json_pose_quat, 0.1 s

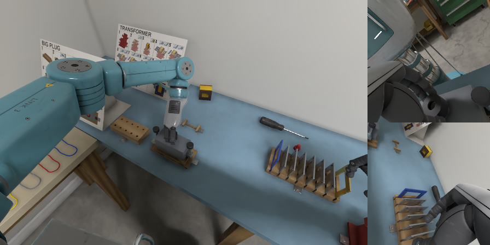R 380 -337 192, 1 0 -100, 87 50 1, 18, tips 15 24 124, 15 70 125, 7 43 74. L 463 153 109, 0 1 -100, 99 15 0, 33, tips 15 -22 125, 24 -71 126, 6 -70 125. Base. Head 15 48. Camera 121 20 577, 65 17 -74, 26 -97 0
{"right": {"position": [0.380, -0.337, 0.192], "rotation": [0.003, 0.501, 0.866, 0.003], "gripper": 0.018, "thumb": [0.015, 0.024, 0.124], "index": [0.015, 0.070, 0.125], "middle": [0.007, 0.043, 0.074]}, "left": {"position": [0.463, 0.153, 0.109], "rotation": [0.002, -0.651, -0.759, -0.004], "gripper": 0.033, "thumb": [0.015, -0.022, 0.125], "index": [0.024, -0.071, 0.126], "middle": [0.006, -0.070, 0.125]}, "base": [0.000, 0.000, 0.000], "head": [0.263, 0.838]}

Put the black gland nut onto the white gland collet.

{"right": {"index": [0.015, 0.069, 0.125]}, "left": {"position": [0.462, 0.154, 0.109], "rotation": [0.000, -0.490, -0.872, -0.002], "gripper": 0.036, "thumb": [0.015, -0.020, 0.124], "index": [0.024, -0.073, 0.125], "middle": [0.006, -0.072, 0.125]}}
